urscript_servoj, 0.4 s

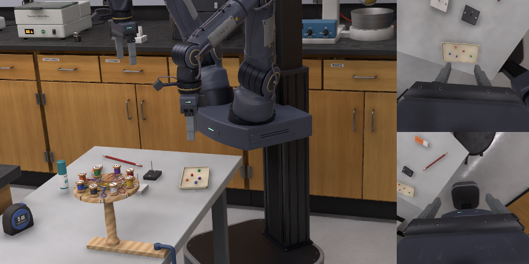R joints -39 33 -1 69 -15 90 40, 446 12 1093, 0 0 -100, 0 -100 0, 110. L joints 25 14 4 98 -22 62 -43, 406 408 941, 0 0 -100, -50 -87 0, 56. Torso joints 462. Camera 1132 2030 1552, -39 -86 -33, -90 44 -6
servoj([-0.6856, 0.5829, -0.0261, 1.2111, -0.2599, 1.5704, 0.6904]) # right
rq_move(0) # right
servoj([0.4401, 0.2428, 0.0613, 1.7033, -0.3805, 1.0865, -0.7471]) # left
rq_move(126) # left
set_torso([0.462])

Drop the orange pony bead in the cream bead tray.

servoj([0.4399, 0.2450, 0.0610, 1.7023, -0.3799, 1.0886, -0.7466]) # left
rq_move(0) # left
